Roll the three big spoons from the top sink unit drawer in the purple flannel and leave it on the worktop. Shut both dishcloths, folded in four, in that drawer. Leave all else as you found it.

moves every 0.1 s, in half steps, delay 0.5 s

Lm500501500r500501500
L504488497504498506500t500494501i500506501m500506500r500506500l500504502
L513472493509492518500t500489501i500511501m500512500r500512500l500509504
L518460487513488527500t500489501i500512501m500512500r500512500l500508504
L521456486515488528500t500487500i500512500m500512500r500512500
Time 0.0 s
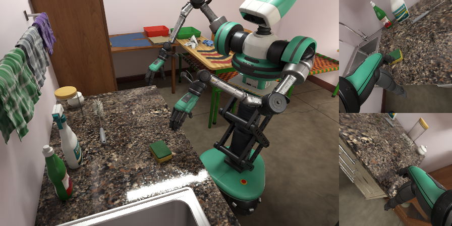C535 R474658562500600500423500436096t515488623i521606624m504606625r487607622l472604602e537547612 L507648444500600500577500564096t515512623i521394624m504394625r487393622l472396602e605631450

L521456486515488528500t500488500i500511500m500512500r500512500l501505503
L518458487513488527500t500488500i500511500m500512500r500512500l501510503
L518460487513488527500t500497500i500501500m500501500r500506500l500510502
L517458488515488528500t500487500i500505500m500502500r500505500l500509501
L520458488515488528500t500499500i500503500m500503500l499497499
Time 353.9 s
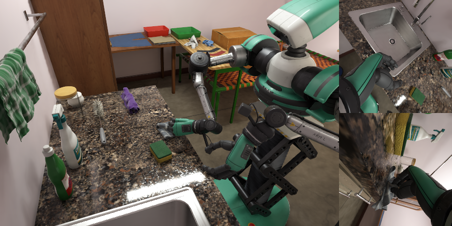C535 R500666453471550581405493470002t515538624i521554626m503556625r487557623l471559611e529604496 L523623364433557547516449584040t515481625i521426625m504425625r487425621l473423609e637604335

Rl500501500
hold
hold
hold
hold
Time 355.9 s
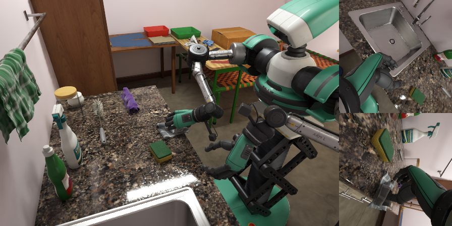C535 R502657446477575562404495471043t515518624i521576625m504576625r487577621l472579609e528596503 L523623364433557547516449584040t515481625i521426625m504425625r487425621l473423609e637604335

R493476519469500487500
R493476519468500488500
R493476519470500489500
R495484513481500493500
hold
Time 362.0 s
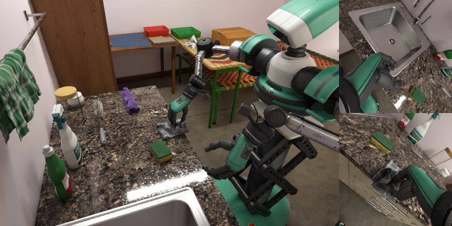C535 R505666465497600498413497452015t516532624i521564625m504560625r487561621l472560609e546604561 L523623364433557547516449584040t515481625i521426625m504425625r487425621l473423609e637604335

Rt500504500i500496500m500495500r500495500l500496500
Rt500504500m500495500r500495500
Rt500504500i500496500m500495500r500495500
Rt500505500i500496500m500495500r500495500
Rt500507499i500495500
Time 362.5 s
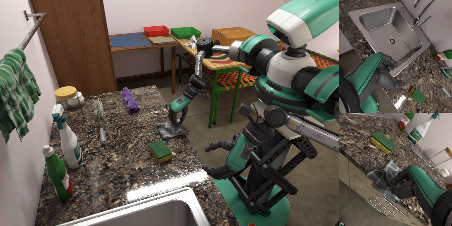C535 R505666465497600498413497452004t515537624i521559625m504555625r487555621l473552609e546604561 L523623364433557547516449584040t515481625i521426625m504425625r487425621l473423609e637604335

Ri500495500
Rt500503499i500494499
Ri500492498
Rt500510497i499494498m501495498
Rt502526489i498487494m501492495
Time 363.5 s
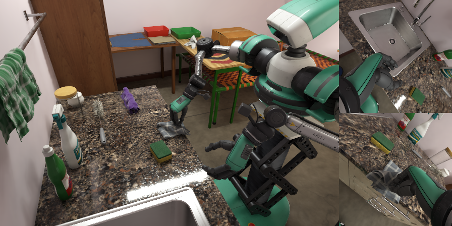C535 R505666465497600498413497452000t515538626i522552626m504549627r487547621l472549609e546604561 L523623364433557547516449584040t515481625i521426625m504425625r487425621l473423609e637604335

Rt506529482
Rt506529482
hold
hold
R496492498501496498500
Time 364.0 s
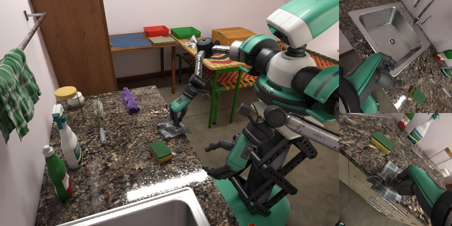C535 R505666465497600498413497452000t514551622i522554626m504543623r487547621l472549609e546604561 L523623364433557547516449584040t515481625i521426625m504425625r487425621l473423609e637604335

R493482496504494496500
R494478495504492496500
R494478495503492495500
R493480492504492493500
R491480491505490494500
R491484487506486492500
R489486486506484492500
R488486483506484492500e482486478
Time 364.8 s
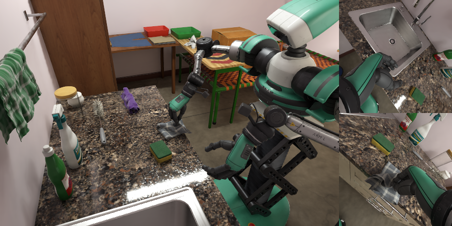C535 R504663465500600500414500448000t514551621i522554626m504543623r487547621l472549609e545603560 L523623364433557547516449584040t515481625i521426625m504425625r487425621l473423609e637604335

R488486485506484492500
R489486486506482492500
R489488486508484493500
R494492490504490496500
hold
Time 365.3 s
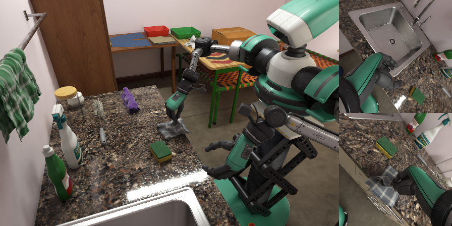C535 R502659462506600505421508439000t514552621i522554626m504543623r487547621l472549609e542601556 L523623364433557547516449584040t515481625i521426625m504425625r487425621l473423609e637604335

R500500500500500500500
hold
R500500500
R496500494504492496500
R490502484510484494500
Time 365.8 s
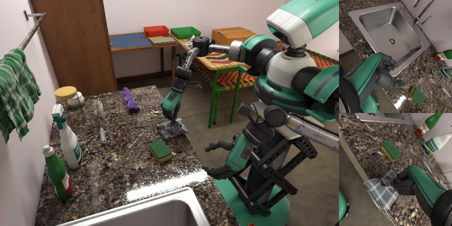C535 R500656459512599512430517430000t514553621i522554626m504543623r487547621l472549609e538599550 L523623364433557547516449584040t515481625i521426625m504425625r487425621l473423609e637604335

R488502480513482493500
R488502479513482491500
R488502480512480490500
R488502480511480492500
R489502481511482492500
R489504481513482493500
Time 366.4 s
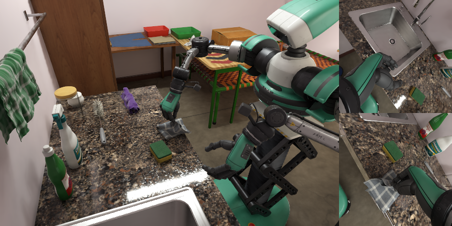C535 R499656457514598516435521427000t514553621i523554626m504543623r487547621l472549609e536599547 L523623364433557547516449584040t515481625i521426625m504425625r487425621l473423609e637604335

R488508483512482495500
R490512484512484495500
R492514485512486495500
R492514485511486496500
R491514487511486496500
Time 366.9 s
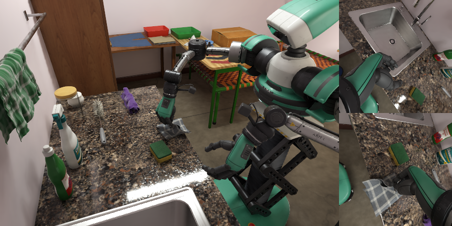C535 R496657452518594530451534420000t514554621i523554626m504543623r487547621l472549609e531599536 L523623364433557547516449584040t515481625i521426625m504425625r487425621l473423609e637604335

R492514485511484496500
R492514485511484496500
R494512486510486498500
R496508491505492498500
hold
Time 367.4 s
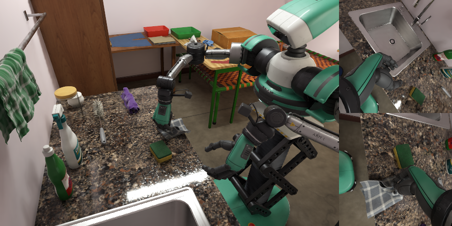C535 R493660449517589542465545418000t514554620i523554626m504542623r487547621l472549609e528600524 L523623364433557547516449584040t515481625i521426625m504425625r487425621l473423609e637604335

R499498502
Rt506521485
Rt506521486
hold
hold
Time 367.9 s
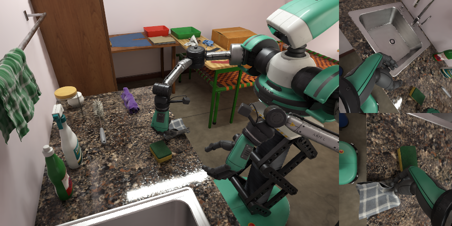C535 R491663445515585551477553419000t514555620i523555627m504541622r487547621l472549609e527601514 L523623364433557547516449584040t515481625i521426625m504425625r487425621l473423609e637604335

L501512525496498500500t500495500i500504500m500505500r500504500l500505500
L503524553494494499500
L503530566492492498500i500504500r500504500
L501530565492492498500t501491498i500503499m500502499
L501532565492494498500t500499500i500501500m500501500
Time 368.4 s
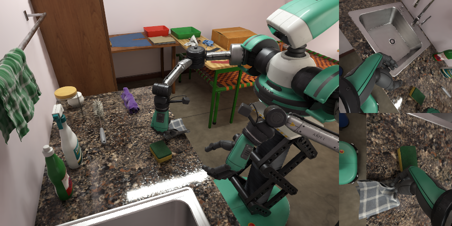C535 R491663445515585551477553418000t513558619i522552626m505539621r487547621l472549609e527601514 L523623364433557547516449584040t515481625i521426625m504425625r487425621l473423609e637604335

L502532564491494500500
L502530564491494500500
L503530566492492498500e438528520
L501530565492492498500e436526524
L502530564491494500500i500501500m500501500r500502500l500501500e442526527
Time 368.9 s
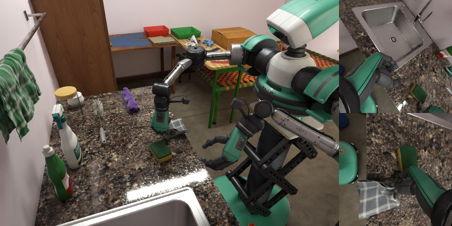C535 R491663446515585551477553418000t513558619i522552626m505539621r487547621l472549609e527601514 L523629377431560540511454588027t515473624i521431625m504431625r487429621l472428609e630609335

L502524550487504503500
L502518537483512507500
L504514524478518509500t500499500
L504512522478520509500
L504510520477522511500
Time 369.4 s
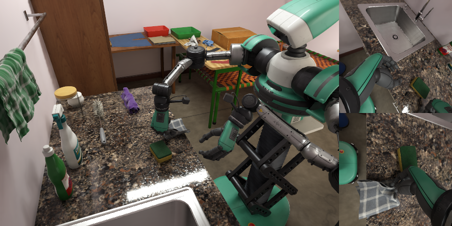C535 R491663445515585551477553418000t513558619i522552626m505539621r487547621l472549609e527601514 L524637392429563531505460592029t515475625i521431625m504431625r487430621l472428609e614616340

L502510519477522511500
L502510519475522510500
L504510520477522511500
L504510520476524512500
L504510520476524512500
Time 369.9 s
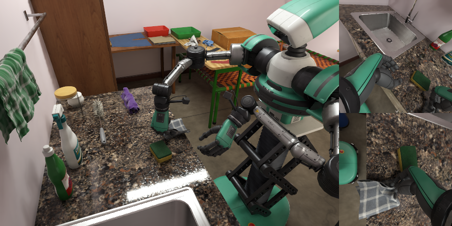C535 R491663445515585551477553419000t513558619i522552626m505539621r487547621l472549609e527601514 L524642402428564528519478596028t515475625i521432625m504432625r487432621l472429609e609620344

L504510520477522511500e504496496
L502510519477522511500
L502510519475522510500
L502510519475522510500
L504510520477522511500
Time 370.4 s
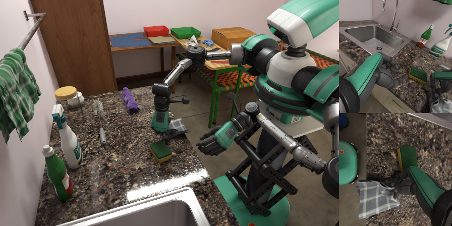C535 R491663445515585551477553418000t513558619i522552626m505539621r487547621l472549609e527601514 L525645407428563529540503592028t515474625i521432625m504432625r487432621l472429609e611621343

L504510520477522511500
L502510519476522512500
L502510519476522512500
L502510519477522511500
L504510520477522511500e504492496
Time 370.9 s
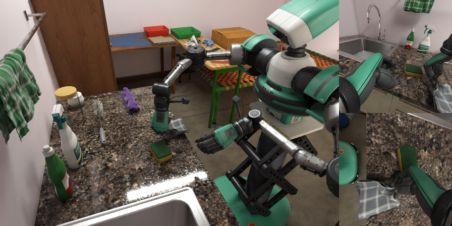C535 R491663445515585551477553418000t513558619i522552626m505539621r487547621l472549609e527601514 L525648412428563530556527579028t515474625i521432625m504432625r487432621l472429609e612621342

L504510520477524511500e502490496
Re499492497 L502510519477524511500
L502512519477522511500
L502508519477522511500
L504510520477522511500
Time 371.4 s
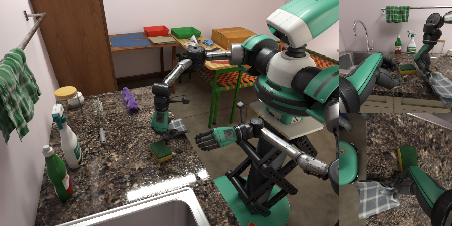C535 R491663445515585551477553418000t513558619i522552626m505539621r487547621l472549609e527601514 L526651417427562531566548558028t515474625i521432625m504432625r487432621l472429609e614621342

L504510520477522511500
L502510519475522510500
L502510519475522510500
L502510519477524511500
L502510519477524511500
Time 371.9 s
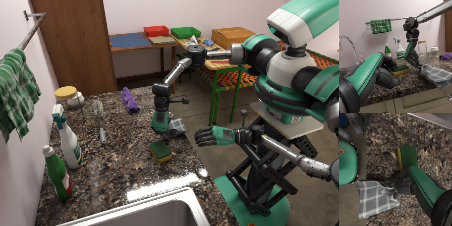C535 R491663445515585551477553419000t513558619i522552626m505539621r487547621l472549609e527600514 L526654423428561532569565531028t515474625i521432625m504432625r487432621l472429609e615619341

L502510519477522511500
L503510521477522511500e489490499
L503512521477522511500
L501512525481518511500
L496522538489510508500
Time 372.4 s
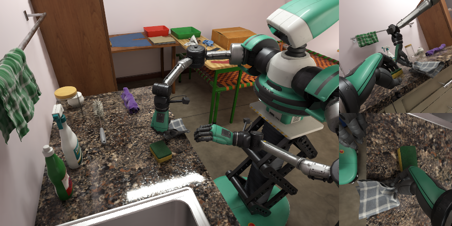C535 R491663445515585551477553418000t513558619i522552626m505539621r487547621l472549609e527600514 L527656427428561533566575504028t515474625i521432625m504432625r487432621l472429609e615618341

L492532552498504508500
L489536557504502506500e449542539
L490534555504500506500
L494520535
L498506513
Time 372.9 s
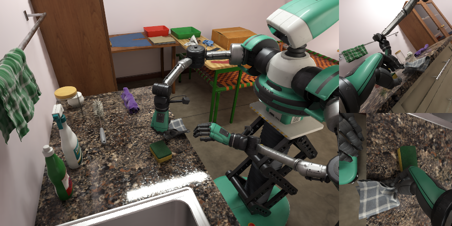C535 R491663445515585551477553418000t513558619i522552626m505539621r487547621l472549609e527600514 L527660434428561534556579475028t515474625i521432625m504432625r487432621l472429609e613617341

hold
hold
hold
hold
L496498503
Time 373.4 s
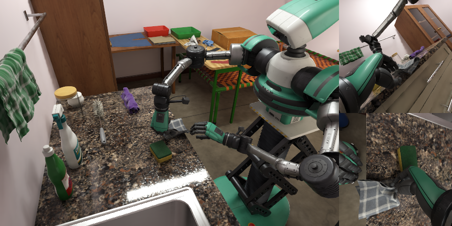C535 R491663446515585551477553418000t513558619i522552626m505539621r487547621l472549609e527600514 L525667446426557535551582475028t515474625i521432625m504432625r487432621l472429609e602626350

L492496503
L491494504
L491494504
L491494504
L491494504
L491496504
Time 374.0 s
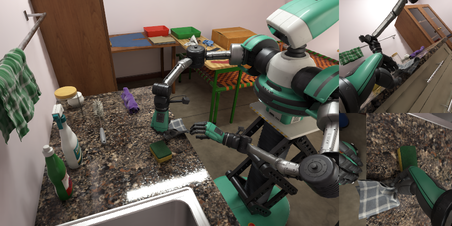C535 R491663445515585551477553418000t513558619i522552626m505539621r487547621l472549609e527600514 L525667446426557536552582475028t515474625i521432625m504432625r487432621l472429609e602626350

L489498504
L488498505
L488498505
L489500504
L489500504
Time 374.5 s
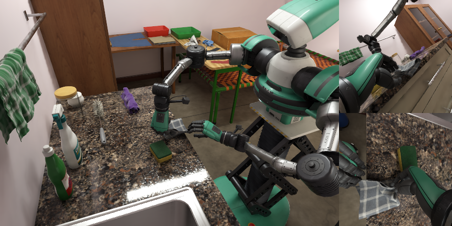C535 R491663445515585551477553418000t513558619i522552626m505539621r487547621l472549609e527600514 L522666447426557536552582475028t515474625i521432625m504432625r487432621l472429609e600626351

L491500504
L490500506
L490500506
L491502504
L492504503
